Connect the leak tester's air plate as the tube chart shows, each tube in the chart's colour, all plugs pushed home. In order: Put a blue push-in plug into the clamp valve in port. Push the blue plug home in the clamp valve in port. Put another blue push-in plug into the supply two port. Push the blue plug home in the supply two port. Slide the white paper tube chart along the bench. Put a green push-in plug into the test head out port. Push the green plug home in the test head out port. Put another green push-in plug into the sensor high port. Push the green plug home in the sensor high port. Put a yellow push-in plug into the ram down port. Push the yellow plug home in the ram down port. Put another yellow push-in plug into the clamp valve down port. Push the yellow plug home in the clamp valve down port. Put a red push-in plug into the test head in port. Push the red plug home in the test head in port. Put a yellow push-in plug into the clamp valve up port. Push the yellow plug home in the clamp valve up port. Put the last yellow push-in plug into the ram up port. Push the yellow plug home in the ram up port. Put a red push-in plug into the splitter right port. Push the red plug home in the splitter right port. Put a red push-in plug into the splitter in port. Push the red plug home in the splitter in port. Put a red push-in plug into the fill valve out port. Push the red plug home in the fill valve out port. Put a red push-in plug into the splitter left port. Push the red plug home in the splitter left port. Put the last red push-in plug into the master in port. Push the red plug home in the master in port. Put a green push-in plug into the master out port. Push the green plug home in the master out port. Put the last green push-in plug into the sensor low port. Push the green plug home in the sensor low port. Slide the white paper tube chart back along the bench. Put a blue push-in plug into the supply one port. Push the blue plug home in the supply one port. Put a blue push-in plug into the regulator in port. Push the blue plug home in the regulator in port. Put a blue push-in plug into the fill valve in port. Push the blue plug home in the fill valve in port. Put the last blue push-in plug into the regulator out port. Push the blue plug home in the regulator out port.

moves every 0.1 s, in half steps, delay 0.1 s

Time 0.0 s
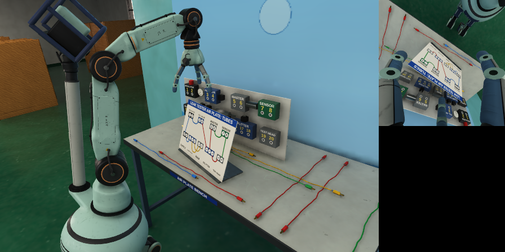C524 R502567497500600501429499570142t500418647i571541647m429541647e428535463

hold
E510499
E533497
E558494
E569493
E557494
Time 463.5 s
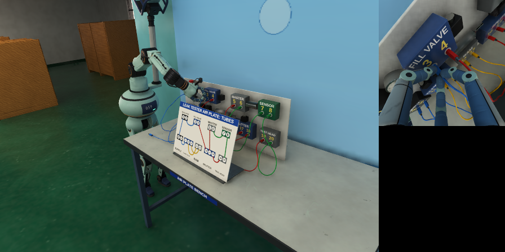C524 R513619612569566530465567434008t500480647i507502642m491502643e428558667

R499496502t500500499i512510506m490510504
R494494498i515512506m489511504
R486486495i516513506m488512504
R477482491499498502500i506505502m494504502
R465476490495494504500i499499500m500499500
R450476494489488505500i496497499m503497499
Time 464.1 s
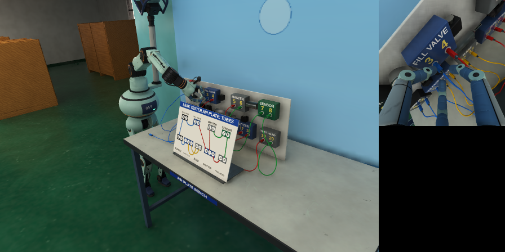C524 R510617611568566530465566434030t500480646i521513648m480513647e427556667

R430482499485480507500i497497499
R413490501485472511500
R407500507486468512500
R407506509488466513500
R405514513491466516500
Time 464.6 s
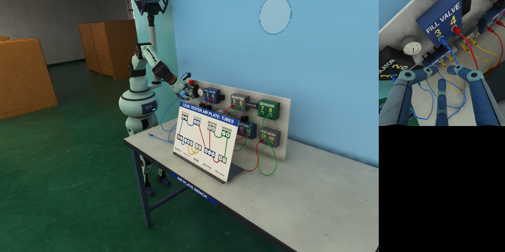C524 R490613611557575534475555420024t500480646i518510647m483510646e420548667

R405518513494466515500
R407522512497464515500
R409526513498464516500
R412530513501464516500
R412534513502464514500
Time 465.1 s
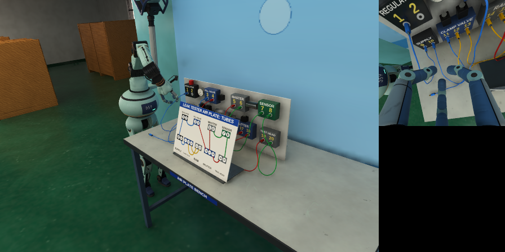C524 R467618614537583542494548412024t500480646i518510647m483510646e414546667

R415538513505464513500
R417542512507466515500
R424546510509466514500
R430550509511464513500
R440552508511464513500
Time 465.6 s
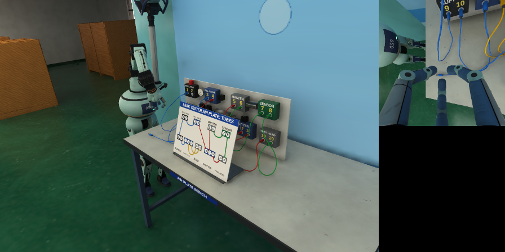C524 R443627617512584553516551415024t500480646i518510647m483510646e411550663

R447554506509466514500
R458560504509466514500
R467562501511466513500
R483564500508466513500
R495564496503464512500
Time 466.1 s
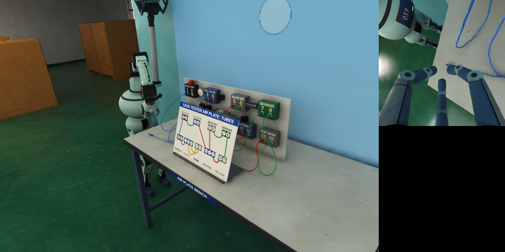C524 R427644619481577560536563431024t500480646i518510647m483510646e414564658

R509566494502464511500
R519566494502466511500
R525564496500468510500
R524554498500474507500
R514540501501482506500
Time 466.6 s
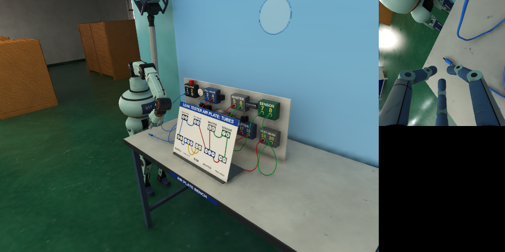C524 R428661617455573552549569447024t500480646i518510647m483510646e424582658

R505530504502488504500
R500514503
hold
R500500500
hold
